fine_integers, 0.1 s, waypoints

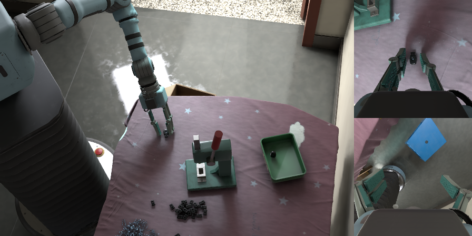R 521 -388 275, 0 0 -100, 0 -100 0, 120. L 253 399 26, 59 -12 -80, -49 -84 -24, 33. Camera 1072 126 1524, -48 19 -86, 52 85 -10
52122,-38780,27498,-31413,5,6,11995,25322,39863,2572,-27832,8744,-9701,3318

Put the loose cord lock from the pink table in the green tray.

52138,-38764,27493,-31414,4,6,11999,25327,39889,2567,-27767,8623,-9743,3317
